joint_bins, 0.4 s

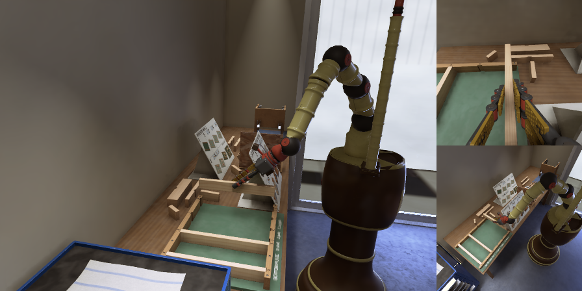R joints -66 38 9 101 -93 35 -46, 466 593 954, 71 18 -68, 26 -97 1, 18. Torso joints 245. Base. Camera -26 1722 1506, 44 -85 -30, -88 -47 2

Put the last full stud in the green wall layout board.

128 136 135 122 114 129 145 16 128 128 128 128
